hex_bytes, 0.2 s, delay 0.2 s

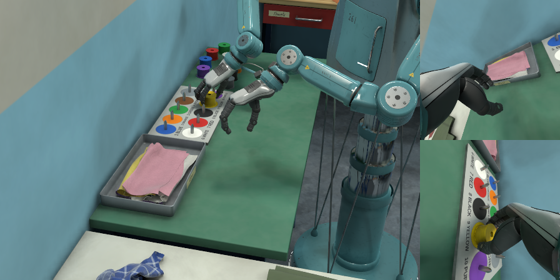R 16 882 1836, -23 91 34, -82 0 -57, 42, tips 15 17 124, 21 74 126, 4 74 125. L 92 770 1426, -12 99 -5, 93 13 33, 50, tips 15 -15 124, 21 -79 125, 4 -79 125. Base. Camera 917, 1 49 87, 100 -2 0

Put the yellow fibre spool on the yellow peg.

80080080080080080081D7F675681180587480E7FC84980A8008008008008008007A7800800800800800800800800800800800800
